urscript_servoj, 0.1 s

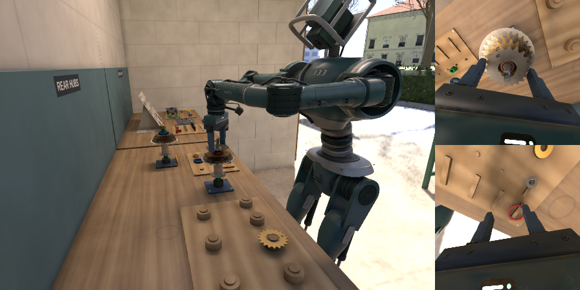R joints 94 75 -115 110 84 -70 -9, 390 -374 62, 0 0 -100, 71 -71 0, 56. L joints 89 9 -88 80 89 -92 31, 474 -19 167, 0 1 -100, 65 76 0, 80. Torso joints 466. Base. Camera 682 866 453, -22 -93 -30, -97 24 -2
servoj([1.6460, 1.3047, -1.9995, 1.9187, 1.4626, -1.2268, -0.1554]) # right
rq_move(126) # right
servoj([1.5489, 0.1538, -1.5366, 1.3979, 1.5456, -1.6059, 0.5357]) # left
rq_move(70) # left
set_torso([0.466])
set_base([0.000, 0.000, 0.0000])

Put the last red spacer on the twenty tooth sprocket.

servoj([1.6180, 1.3548, -2.0035, 1.8795, 1.4529, -1.1979, -0.2378]) # right
servoj([1.5486, 0.1553, -1.5362, 1.4018, 1.5460, -1.6060, 0.5380]) # left
rq_move(93) # left
